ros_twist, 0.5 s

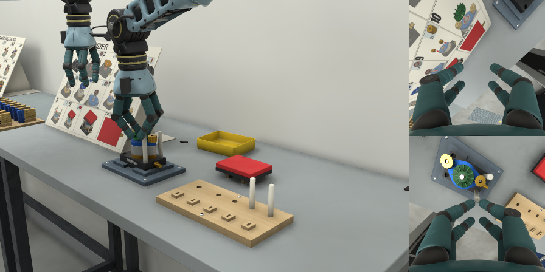R 332 -99 996, 4 -2 -100, 49 -87 4, 6, tips 18 -10 131, 19 11 131, -19 12 131, -19 -12 131. L 374 191 1069, 0 0 -100, -79 -61 0, 44, tips 19 30 131, 19 -30 131, -19 -31 131, -19 30 131. Base. Camera -198 -835 1258, 67 68 -29, 71 -70 -1

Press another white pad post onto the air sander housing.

right_twist: {linear: {x: 0.000, y: 0.000, z: -0.002}, angular: {x: 0.00, y: 0.00, z: 0.00}}
right_gripper: {position: 0.000}
right_thumb: {thumb_x: 0.000, thumb_y: 0.011, thumb_z: -0.001}
right_index: {index_x: 0.000, index_y: -0.011, index_z: -0.002}
right_middle: {middle_x: 0.000, middle_y: -0.012, middle_z: -0.002}
right_ring: {ring_x: 0.000, ring_y: 0.011, ring_z: -0.002}
left_twist: {linear: {x: 0.000, y: 0.000, z: 0.000}, angular: {x: 0.00, y: 0.00, z: 0.00}}
left_gripper: {position: 0.044}
left_thumb: {thumb_x: 0.000, thumb_y: 0.000, thumb_z: 0.000}
left_index: {index_x: 0.000, index_y: 0.000, index_z: 0.000}
left_middle: {middle_x: 0.000, middle_y: 0.000, middle_z: 0.000}
left_ring: {ring_x: 0.000, ring_y: 0.000, ring_z: 0.000}
cmd_vel: {linear: {x: 0.000, y: 0.000}, angular: {z: 0.000}}
